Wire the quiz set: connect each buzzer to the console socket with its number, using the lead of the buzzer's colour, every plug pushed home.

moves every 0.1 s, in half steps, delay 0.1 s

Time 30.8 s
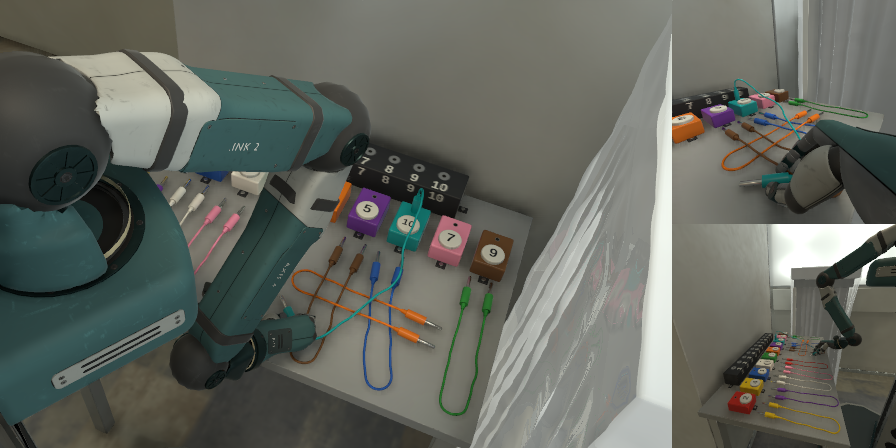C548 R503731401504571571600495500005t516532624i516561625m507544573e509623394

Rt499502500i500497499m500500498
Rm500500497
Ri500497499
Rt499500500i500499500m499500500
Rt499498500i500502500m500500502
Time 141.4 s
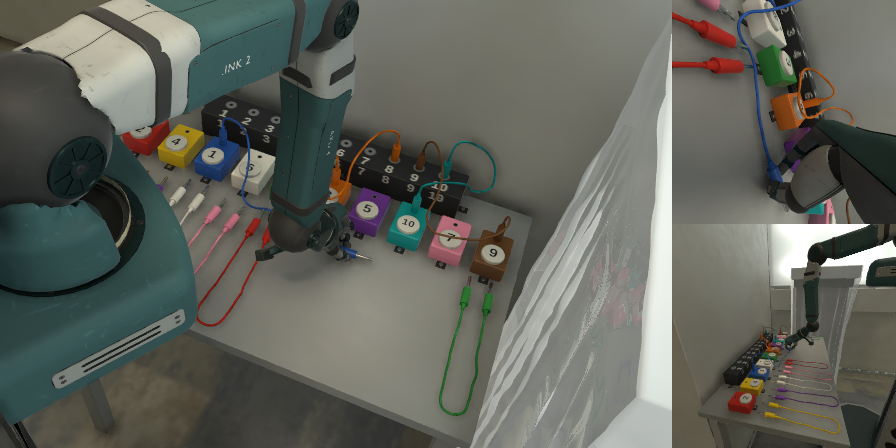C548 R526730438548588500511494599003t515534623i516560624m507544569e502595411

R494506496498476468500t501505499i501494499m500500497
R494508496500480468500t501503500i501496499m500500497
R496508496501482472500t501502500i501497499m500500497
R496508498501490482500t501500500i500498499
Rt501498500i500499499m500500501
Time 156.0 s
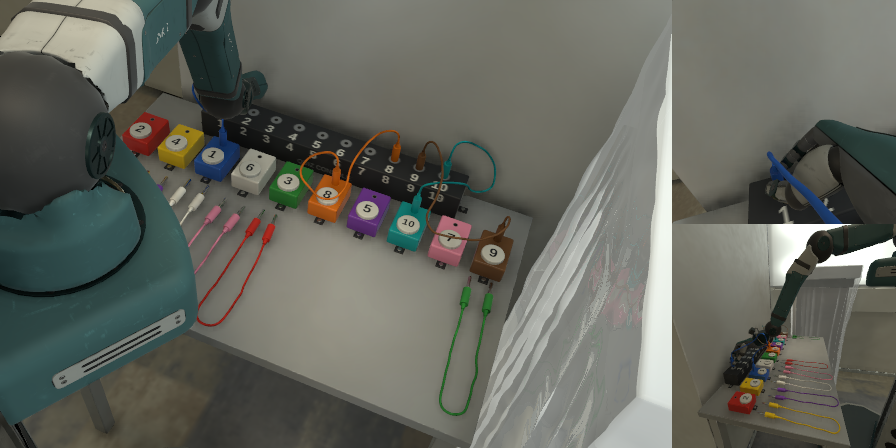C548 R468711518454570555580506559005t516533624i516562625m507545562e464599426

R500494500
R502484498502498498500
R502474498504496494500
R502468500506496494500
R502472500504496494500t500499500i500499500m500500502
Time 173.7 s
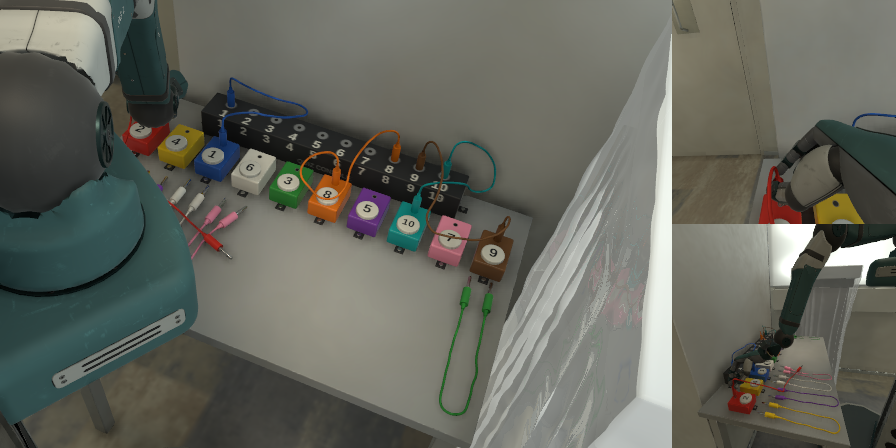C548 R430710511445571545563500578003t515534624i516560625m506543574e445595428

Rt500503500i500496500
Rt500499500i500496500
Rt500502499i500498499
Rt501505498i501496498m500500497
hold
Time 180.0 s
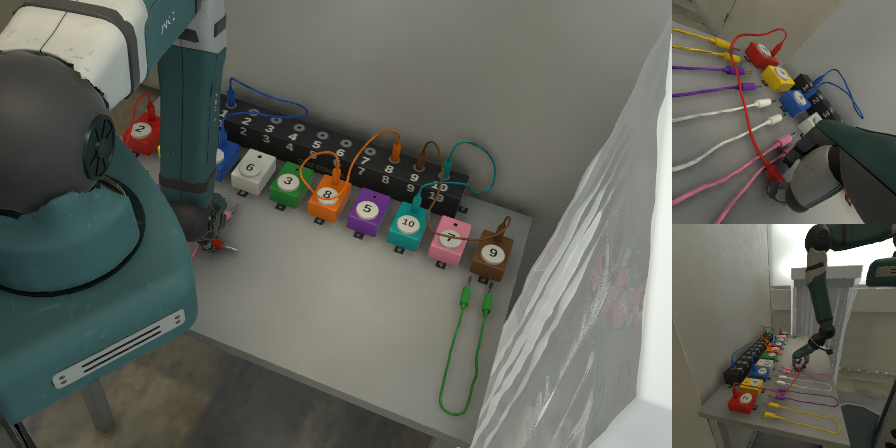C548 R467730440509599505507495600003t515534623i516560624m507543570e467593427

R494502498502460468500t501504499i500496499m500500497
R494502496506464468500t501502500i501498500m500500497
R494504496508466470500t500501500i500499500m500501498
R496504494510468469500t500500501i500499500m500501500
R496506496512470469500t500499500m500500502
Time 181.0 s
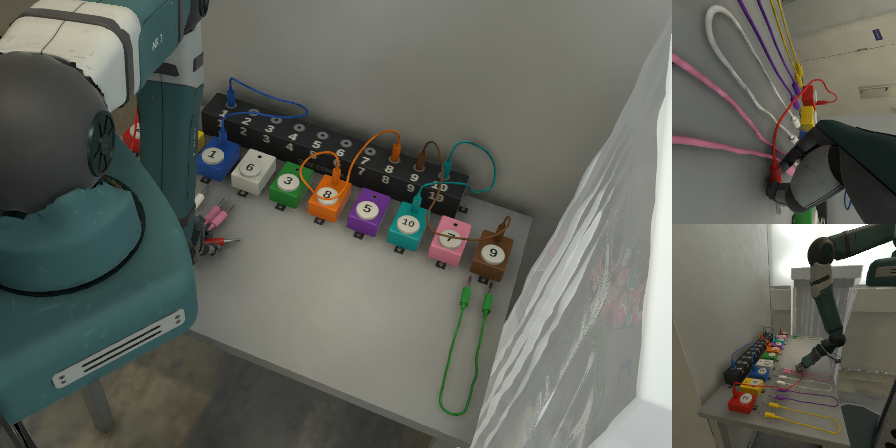C548 R466731439552576538446495584005t515533624i516562625m506543570e460606425

Rt501509498i501490497m500500498
Rt501507499i501492498m500500497
Rt501505499i501495499m500500497
Rt501503499i501496499
Rt501502499i500497499
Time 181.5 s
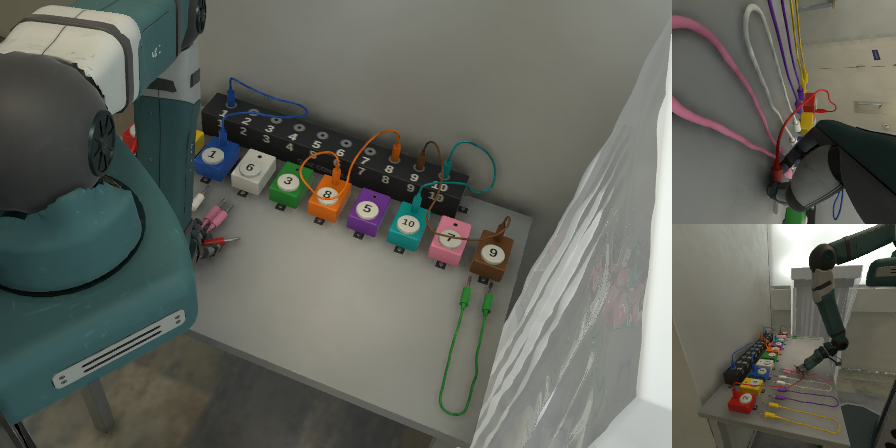C548 R466731439555570545441496580004t515534624i516561625m506544568e460609425

Rt501499500i500500499m500500502
Rt501497501i500503501m500501504
Rt501496501i500503501m500500505
Rt501496501i499503501m500501504
R500502500t501496501m500500502
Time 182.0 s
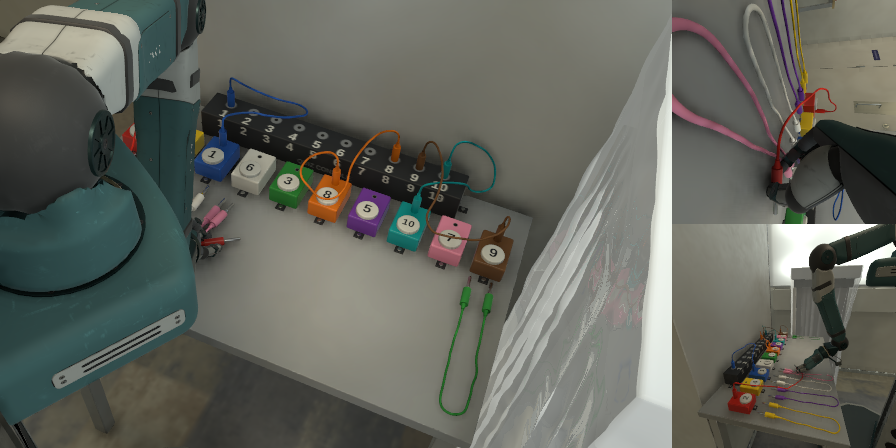C548 R466731439555570545441495580007t514532624i516564626m506544570e460609425

Rm500500502
Rt502496501
Rt502496501
Ri500499500m500500501
Rt503496501
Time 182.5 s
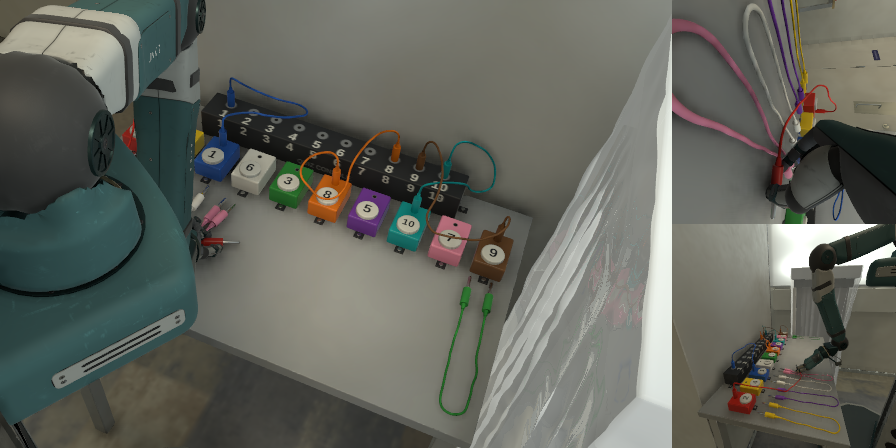C548 R466731439555570545441495580009t514530624i515565626m506544573e460609425

hold
Rt502504500i501493499
Rt501505500
Rt501501500i500497500
Rt502506498i501494498m500500499
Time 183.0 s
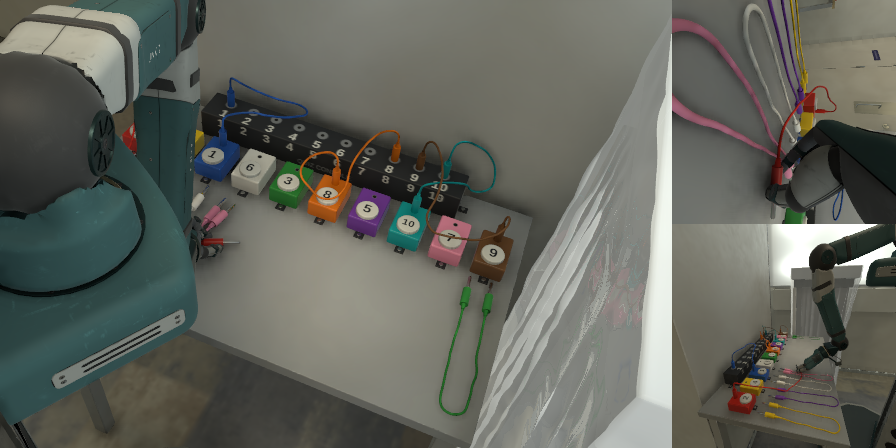C548 R466731439555570545441496580008t514531625i515562626m506544574e460609425

Rt503512496i502488496m500500497
Rt503517495i503483494
Ri502486495m500500497
Rt503517495i502486495m500500497
Rm500500497
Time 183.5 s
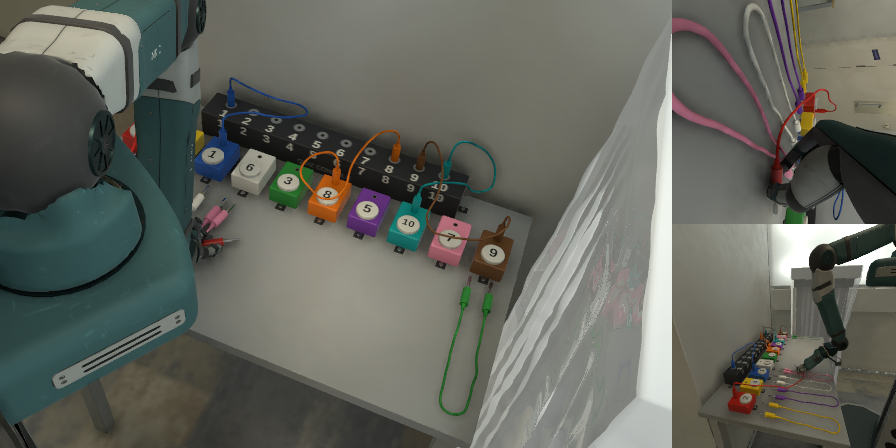C548 R466731439555570545441495581004t513532624i516559625m506544571e460609424

Rt504516495m500500497
Rm500500497
R500500500
R500482500m500500497
R500458500502500502500t504514496i502488496m500500497
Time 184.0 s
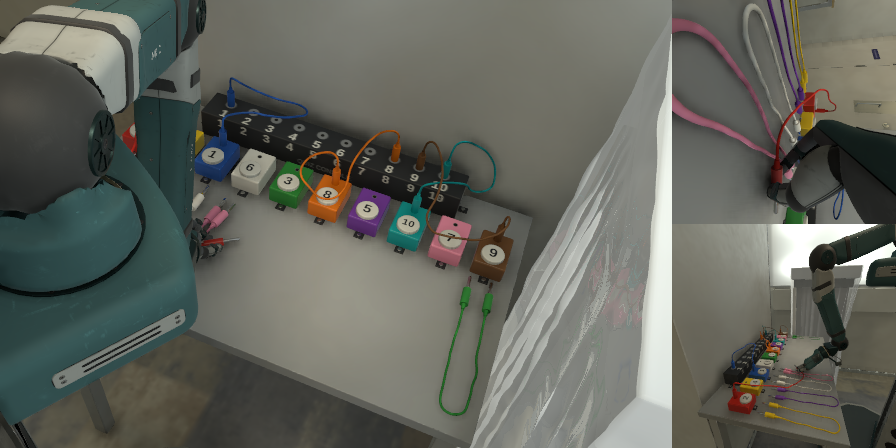C548 R466731439555571544441495581004t513533624i516559625m507544567e460609425

R500432502502506508500t503509497i501493498
R500414506505512518500t502508498i501494499m500501498
R503400522507520528500t502510497i501493498
R504392538510526538500t501510497i502490497
R505398560512530543500t501511497i502488496
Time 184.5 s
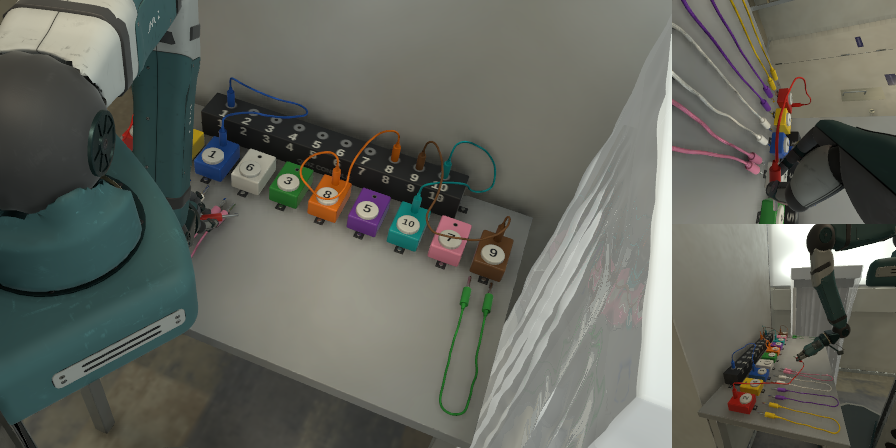C548 R466712441550576542450486585004t515534624i516559625m507545563e461591428

R504412576514530547500t501513496i502487495
R504426586514530549500t501511497i501489496
R504436588515530551500t501509497i501491496
R508444590517530551500t502511496i502490496
R510452590517530551500t502513496i502488496
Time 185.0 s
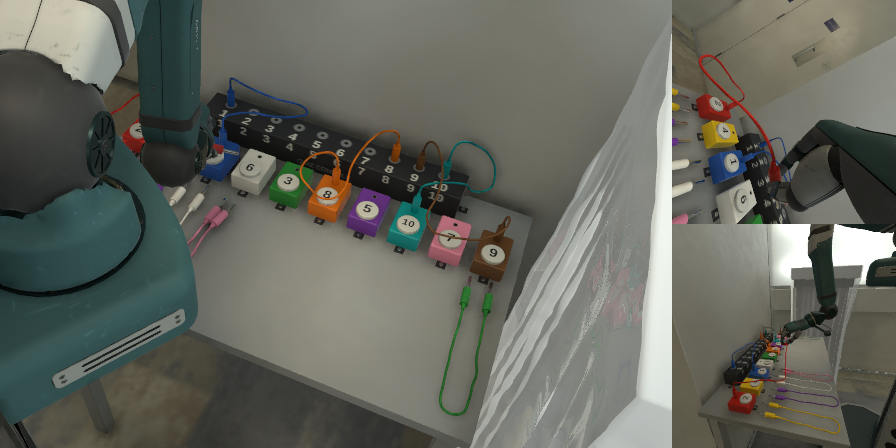C548 R466690461524588541487461591003t514534624i516558625m507545563e462566425

R517460591517530551500t503515495i502487495
R523468593517528551500
R531478595517530551500
R539488598517530553500
R547498602519530551500
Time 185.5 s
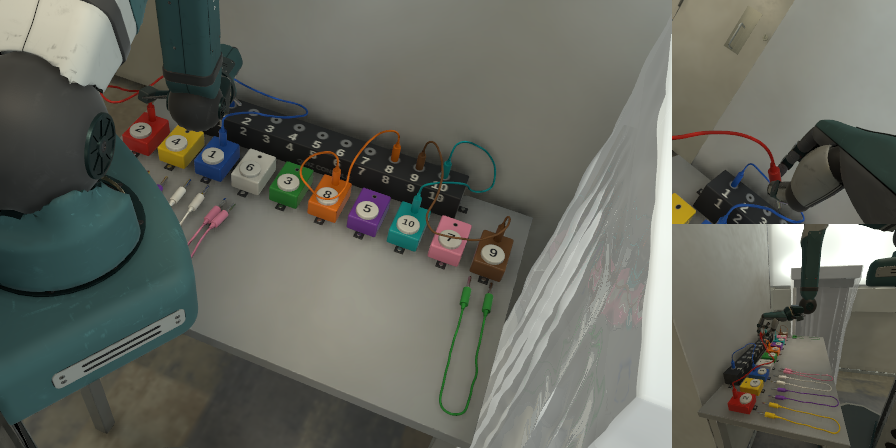C548 R469680487494585552533453582002t514535623i516557624m507545563e465562424

R551508602518526547500
R544538588516522543500
R537570566514518537500
R524586535509512524500
R512586509505506512500
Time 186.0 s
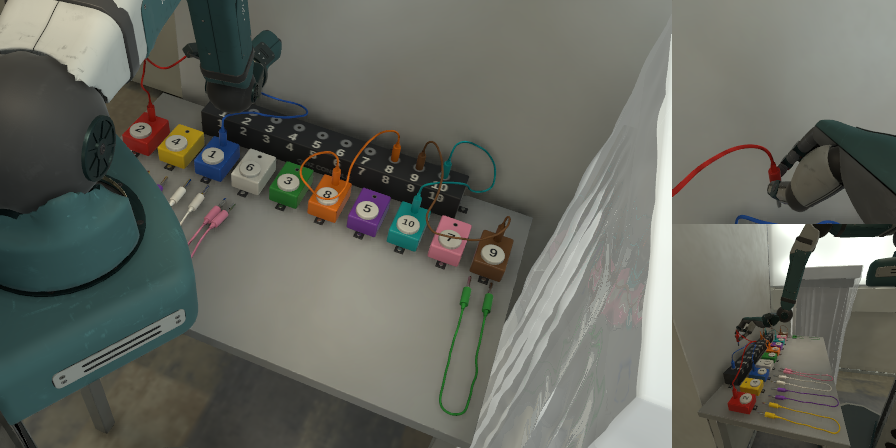C548 R479687512473569567569465564002t514535624i516557624m507545563e469580426

R506570498
R504554496
R502532496t502512496i502488496
Rt502507498i501493498m500500499
Rt502505499i501494499
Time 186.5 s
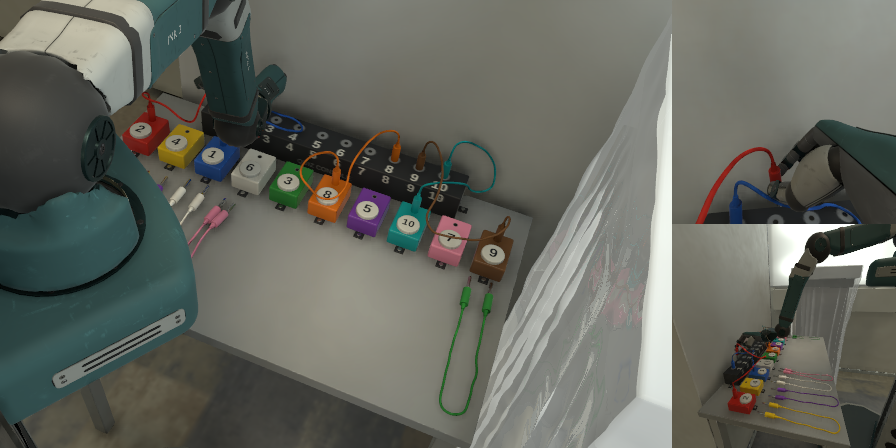C548 R481703514471566569572468561003t514534624i516558624m507545563e470598425

hold
Rm500500501
Rt502508498
R502500500496504508500
R504500500488512531500
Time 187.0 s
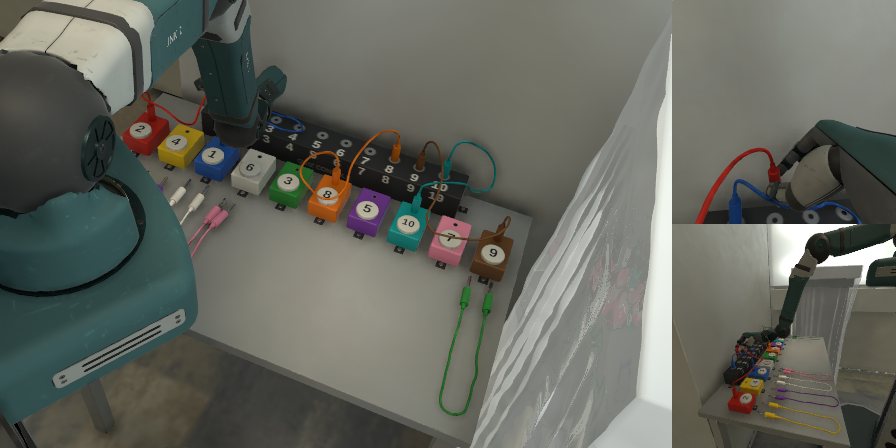C548 R481703514471567569572467561004t514533624i516558625m507545563e470599425

R504502500484516539500
R502504500489510525500t501509497i501492497
R502510498t501508498i501493498
R502510500
R502512500
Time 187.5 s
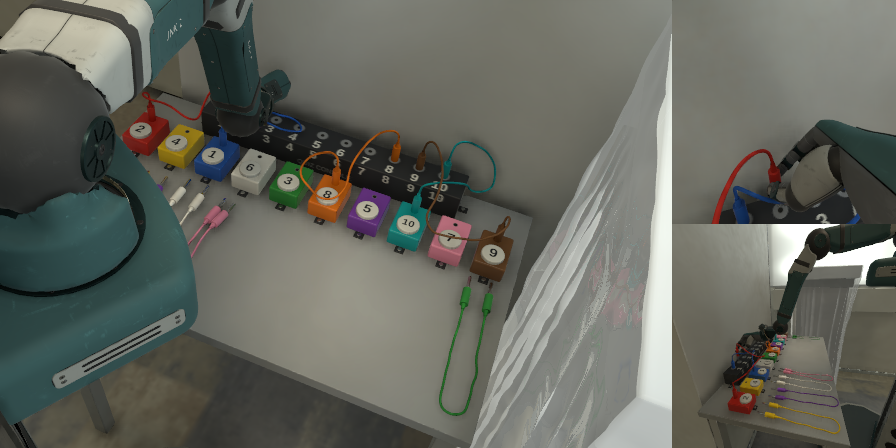C548 R481705514463566566582489557004t514533624i516558625m507545563e470595426

R500512500
R500512498
hold
hold
hold
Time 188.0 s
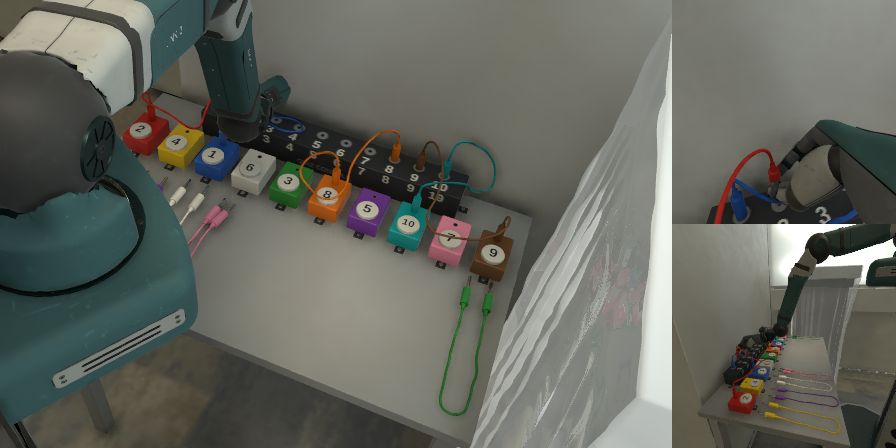C548 R481707514463566566582489557004t514534624i516559625m507545563e470598425

hold
R500500500502500500500
R502502498t502511497i501490497
R502508498502502502500i501489496
R500512498i502489496
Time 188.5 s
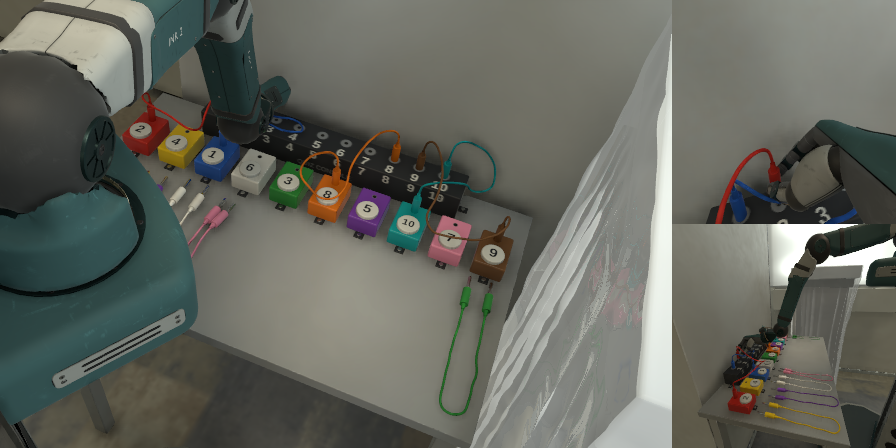C548 R481708513463565567582488556003t514534624i516558625m507545563e470599425

R500514500t502512497
R500514500t502513496i502488496m500500499
Rt501515495i502486495
Rt501518494i502483494
Rt501520493i503481492
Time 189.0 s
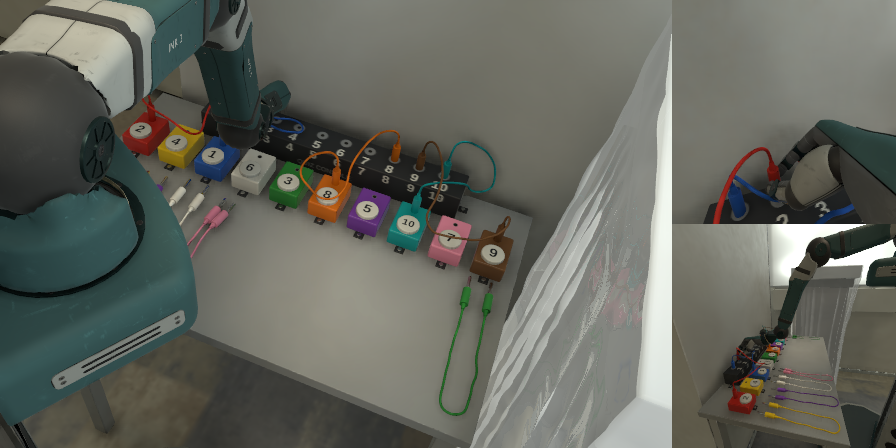C548 R481710513463564567582489556003t516534624i516558625m507545562e470602425

Rt502522492i504479491
Rt502525490i504477489
hold
Rt502522491i503479491m500500501
R500500500t500512496i500489496m500499505
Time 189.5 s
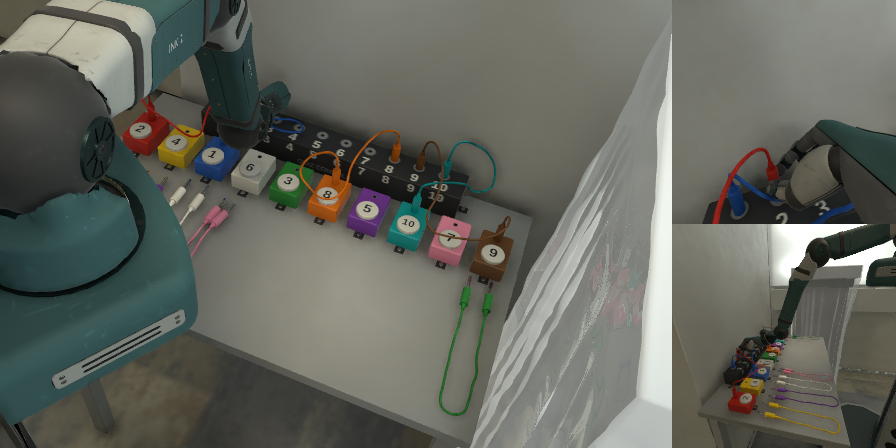C548 R481710513463564567582489556002t516534624i519557625m507545562e470602425

R500492502496500500500t499500500i497500499m500497508
R500480504490500502500t498496501i493505500m499499508
R498474504486500505500t500495501i497506500m499500506
R498470502484502507500t501496500i498505500m500501505
R498478500486502507500i498502500m500500502
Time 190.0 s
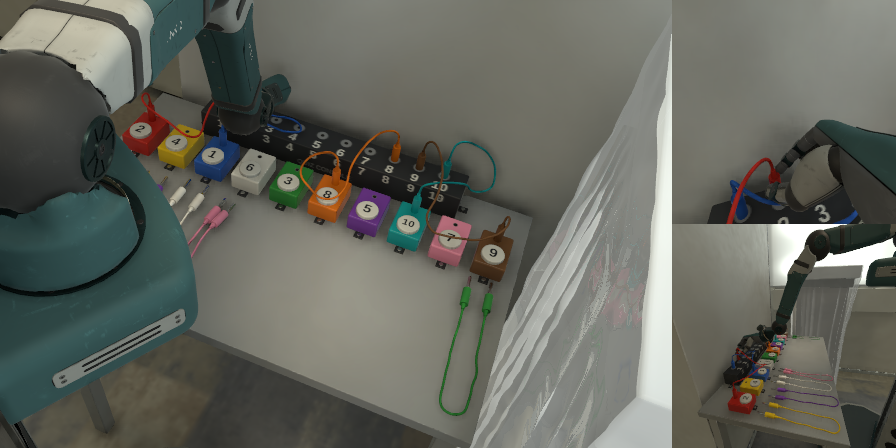C548 R481706514461569562583496556008t515531625i516563626m506544572e470596426

Rt500500499i499500500m500500502
Rt500501500
R500500500
hold
Rt500505500i501494500
Rt500505500
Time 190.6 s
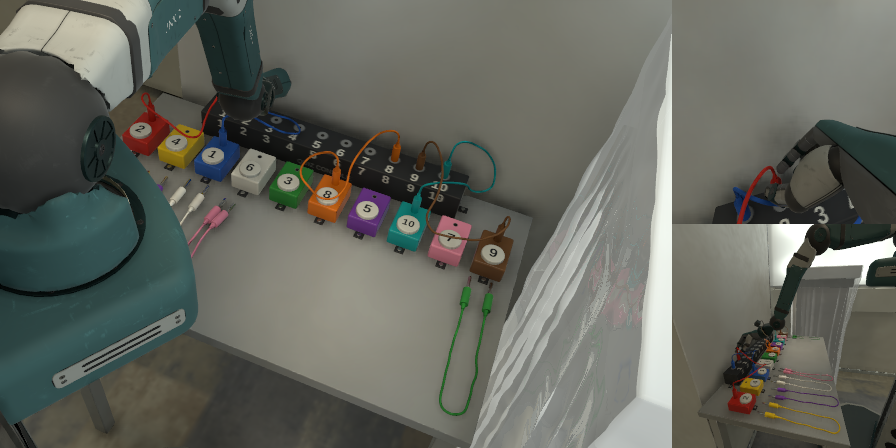C548 R480704514460570559583500556008t515530625i515564626m506544574e470591426

Rt500505500i501494500
Rt500505500i501494500
Rt500505500i501494500
Rt500505500i501494500
Rt500506498i500493498m500500499
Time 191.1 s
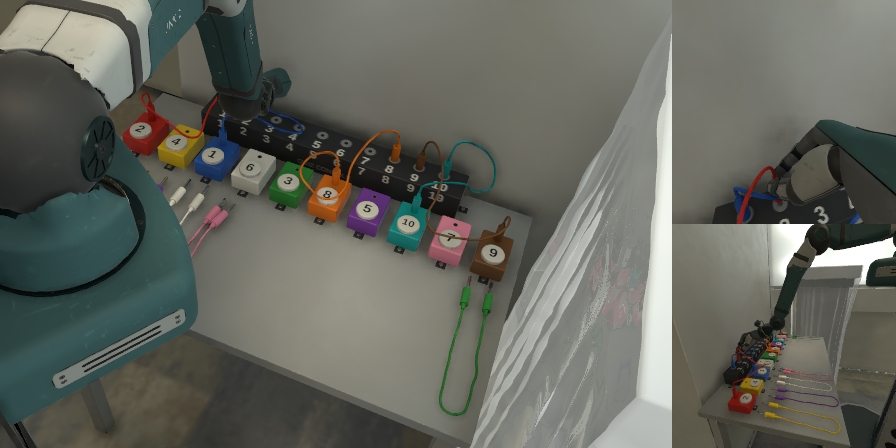C548 R480704514460570559583500556000t515537625i517556627m506544575e470591426

Rt501512496i502486495m500500497
Rt501517494i502482493
Rm500500497
Rt502519494m500500497
Ri503485494m500500497
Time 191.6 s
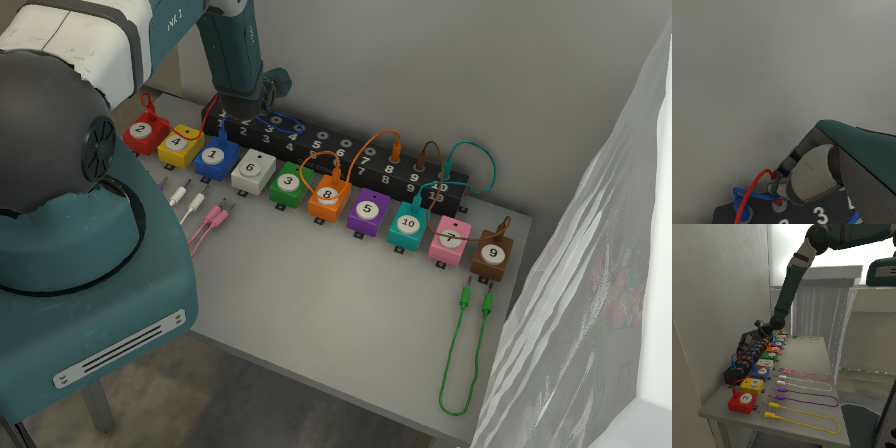C548 R481704513460570559583500556000t515536625i516552626m506544571e470591426

R498506500t501517495i502486495m500500497
R498512500t501517495i503484494m500500497
R498520500t501517494i502482493m500500497
R498526500m500500497
R498532498m500500497
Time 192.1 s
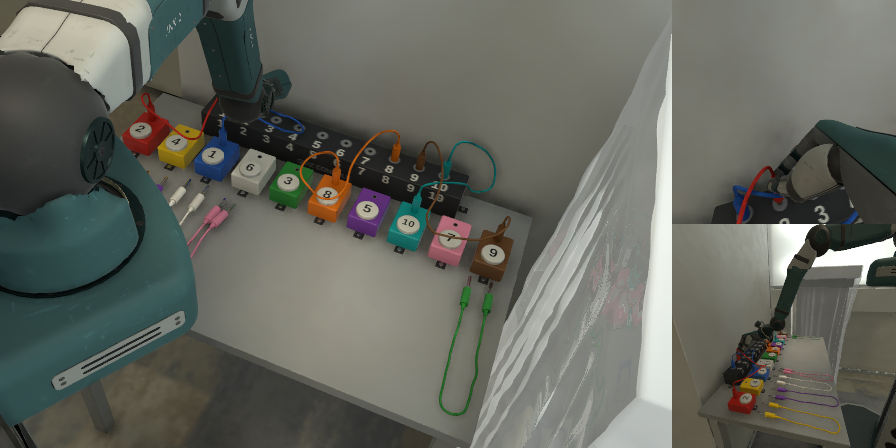C548 R481705514460570560583500556000t516538625i516554626m506544566e470592426

R498538498
R498540498t500518494m500501498
R498540498
hold
hold
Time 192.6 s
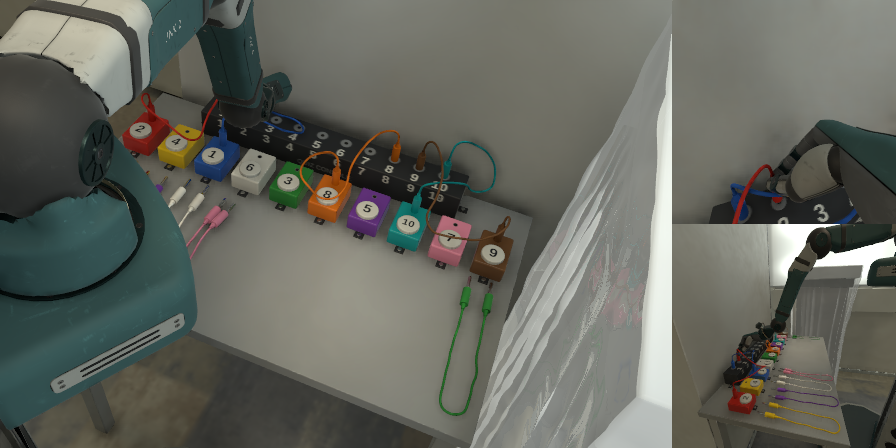C548 R481706513461569561583499555000t518538625i517553626m506545563e470595426

R496536498
hold
hold
hold
R498518498
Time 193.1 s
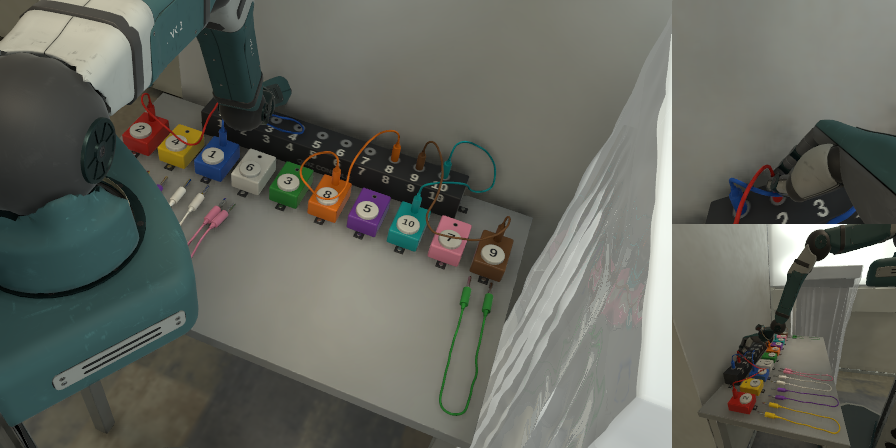C548 R481708513461570560583499556000t517538625i517554626m506545563e470596426

hold
R498518496
hold
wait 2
R498510498t499517494i502483493
R498502498t499510496i501490496m500499503
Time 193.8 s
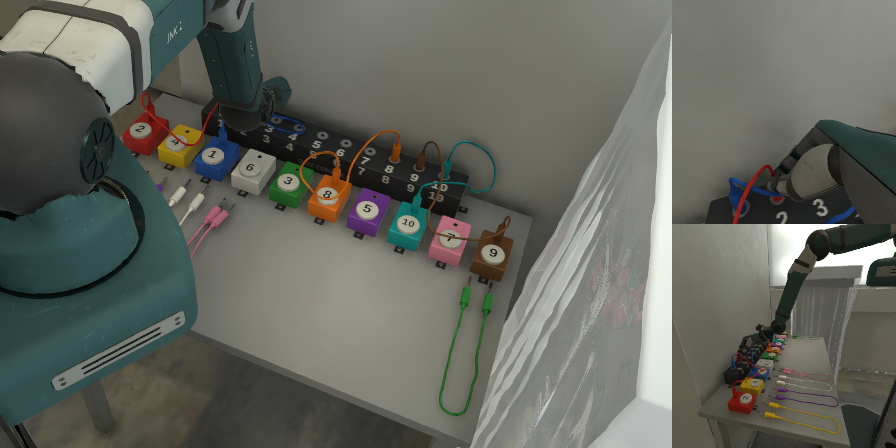C548 R481709513461570560583499556000t517538625i517554626m506545563e470596425

R498502498t499498498i500506500m500500506
R500500496t499490499i499510499m500499509
R507486484498502500500t499489500i499511499m500499507
R515470471500504500500i499510499m500500505
R516452455500504500500i499504500
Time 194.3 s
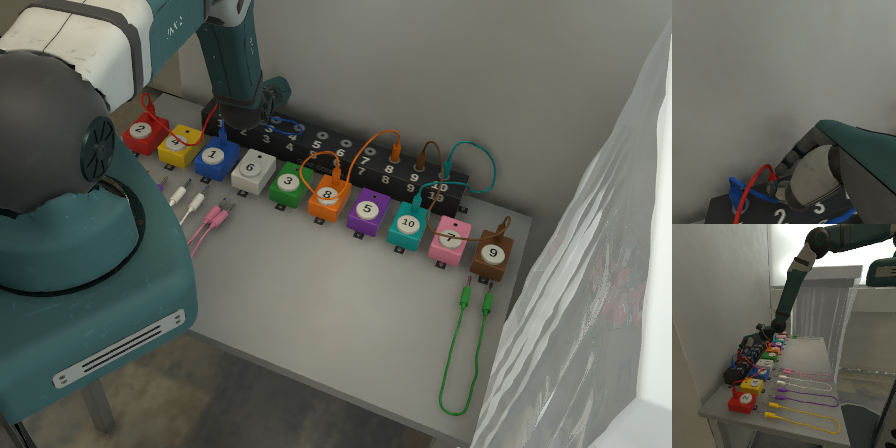C548 R481707511461571559583500555006t516532624i516562625m506544572e471593426

R511442439500504500500t500499500
R496436422i500499500m500500501
R489438408500502500500
R511456403500506500500
R541478402500512498500i500499500
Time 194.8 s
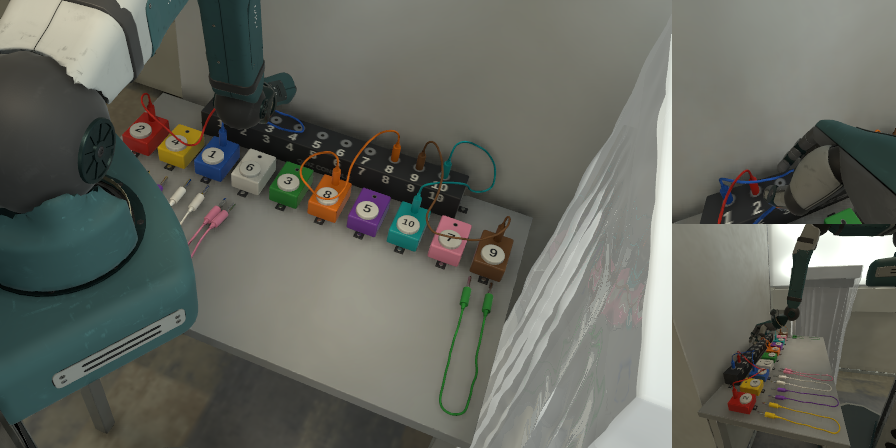C548 R483692493463571561585500552012t515528624i515566625m506544574e474572424

R566496411498518498500
R582506418498520500500
R588512419500522498500
R590514419500524498500
R590512419498524498500
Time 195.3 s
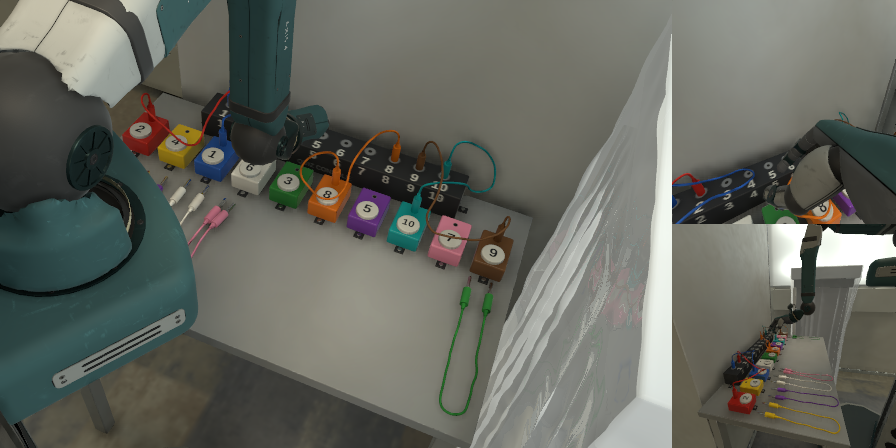C548 R501690470475571565593499538012t515528624i515565625m506544574e487567418

R592510419498524498500
R592510419500526498500
R592512417498526498500
R592512417498526498500
R592512419498526498500
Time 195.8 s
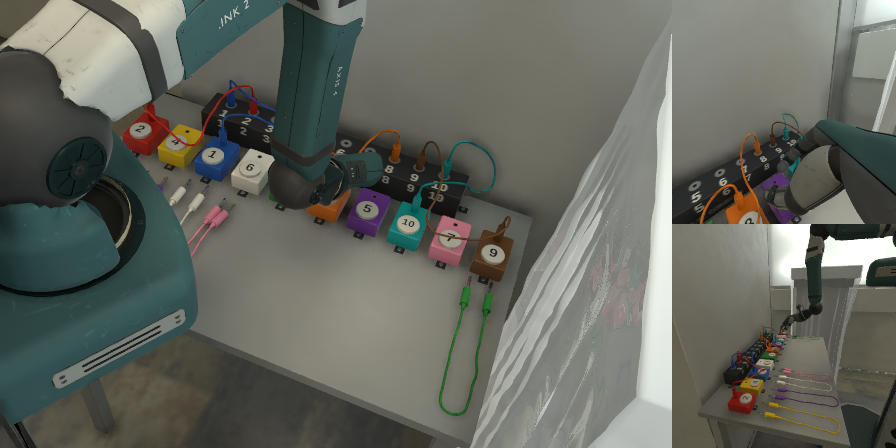C548 R526693449491572568599498516012t515528624i515565625m506544574e504570408

R590512419498524498500
R590510417498524496500
R590510417498524498500
R592512417498526498500
R592512417498524498500
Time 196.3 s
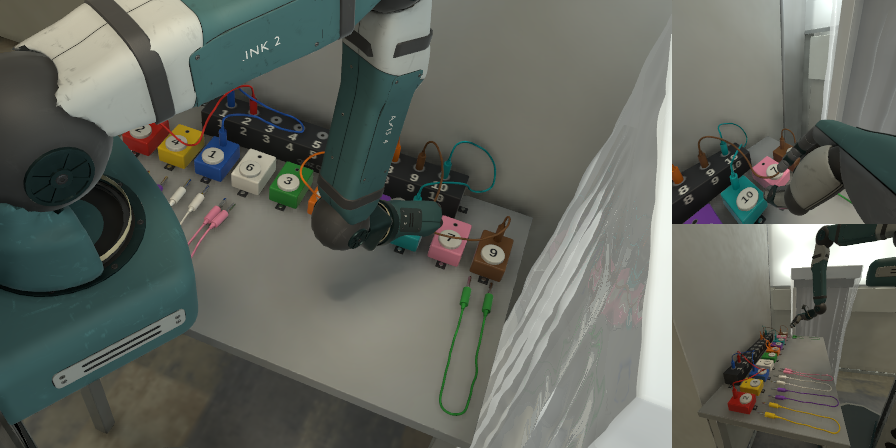C548 R550696428508574567600496493012t515528624i515565625m506544574e519573393

R590516421498524498500
R579538430498520500500
R563564441498516500500
R538578462
R515580483498504498500
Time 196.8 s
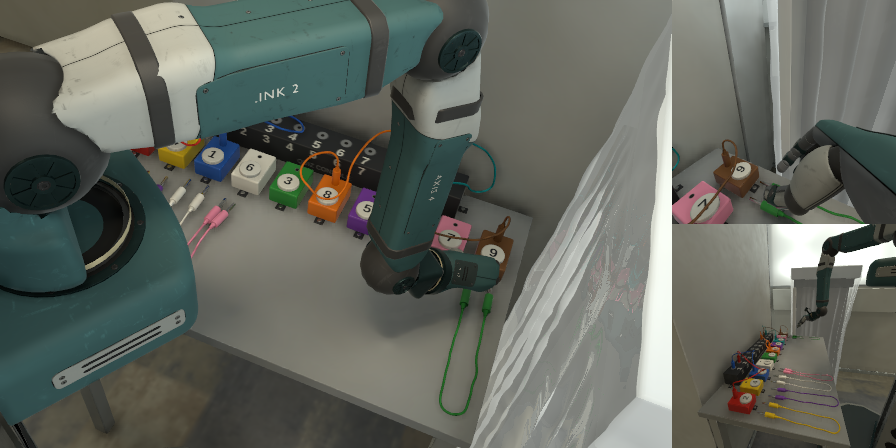C548 R572705409521574564596495474012t515528624i515565625m506544574e529582379

R504566492
R500548496
R500528498
hold
R500500498500500500500
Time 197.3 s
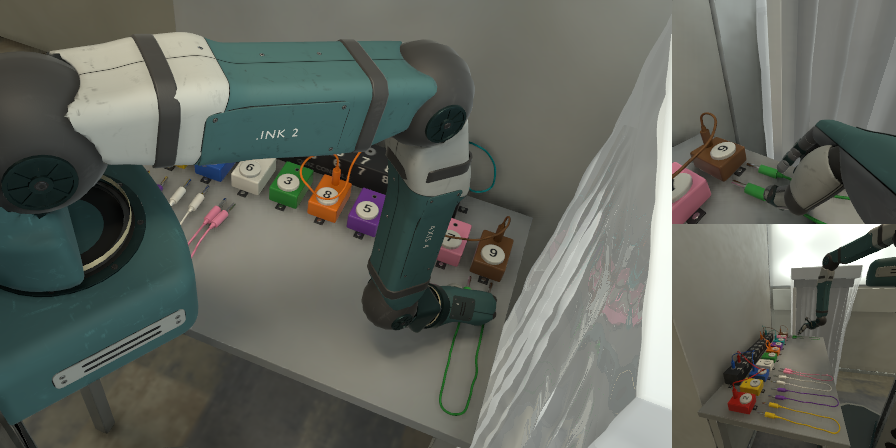C548 R574721407522574563596495472012t515528624i515565625m506544574e529597377

hold
hold
hold
R505510516500498500500
R512520533500496500500
R512532537500494500500
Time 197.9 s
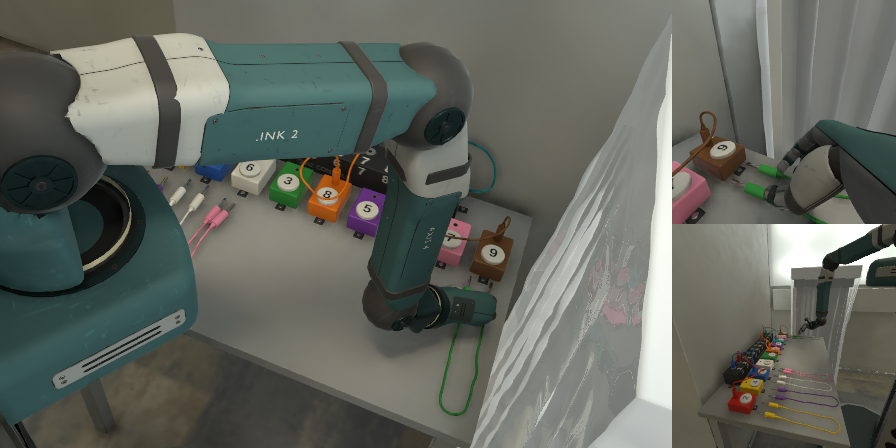C548 R575722408522574563596495473012t515528624i515565625m506544574e528598378

R509540530500496500500
R507538518
R502528506
R500516500500500500500
hold
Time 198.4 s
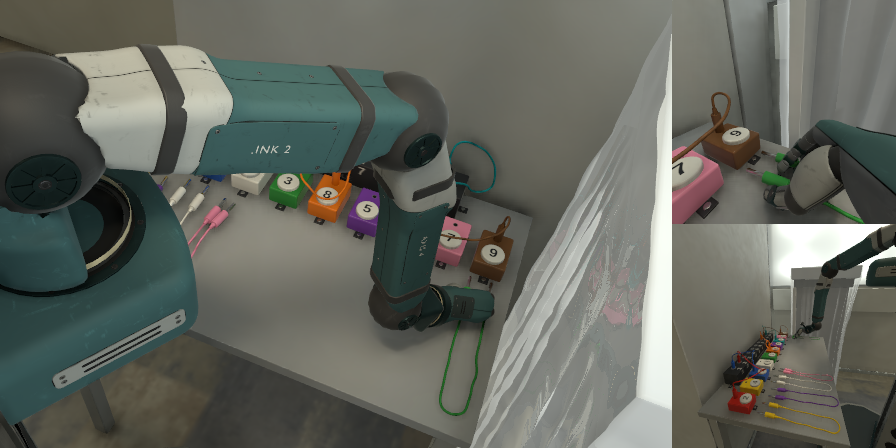C548 R577731415520574564597495476011t516528624i515565625m506544574e525608379

Rt498500500
Rt497499500
Rt497503500i500496500
Rt498503500
Ri500495500
Rt498504500i501495500
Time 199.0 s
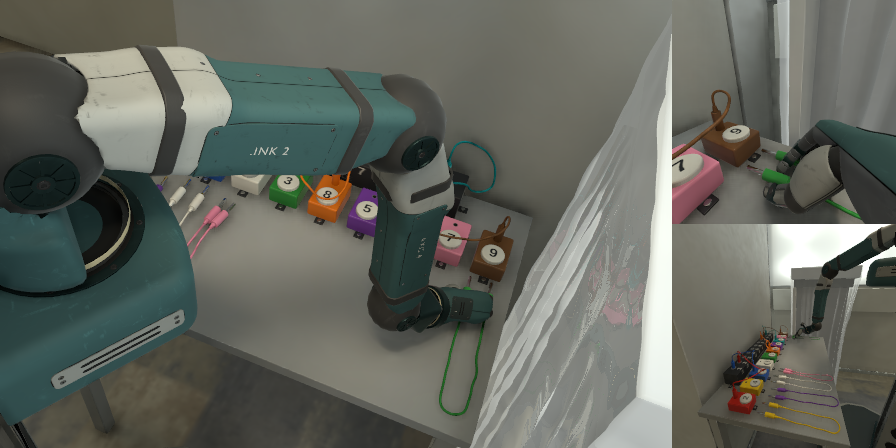C548 R577731415520574564597495476008t517530624i515563625m506544574e525609380

Ri501495500
Rt497504500i500495500
Rt497503499i500497499
Rt498509497i501491497m500500498
Rt499515495i503486494m500500497
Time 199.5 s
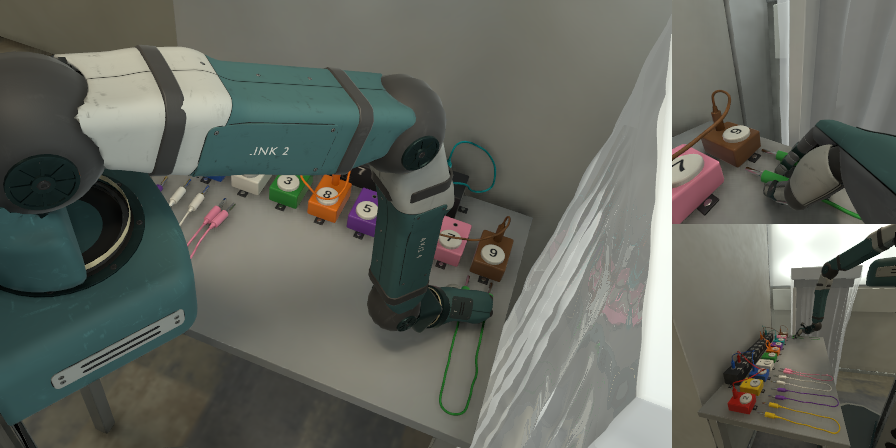C548 R577731415520574564597495476004t518532625i516559626m506544574e525609380

Rt499517494i503486494
Rt499517494i503485494m500500497
Rm500500497
Rt499516495m500500497
Rm500500497
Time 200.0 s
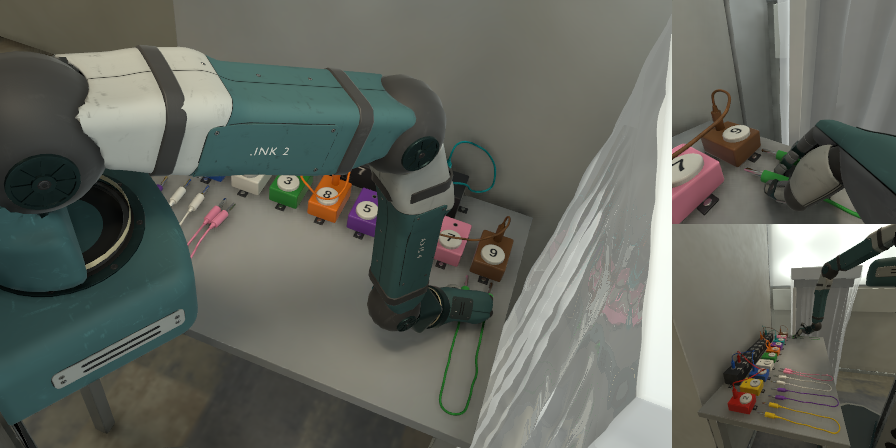C548 R577731415520574564597495476002t518533624i517557625m506544570e525609379

hold
R500502494m500500497
R491500476500504500500
R482494455500506500500m500500497
R473482437500508500500
R471462433498510498500m500501497
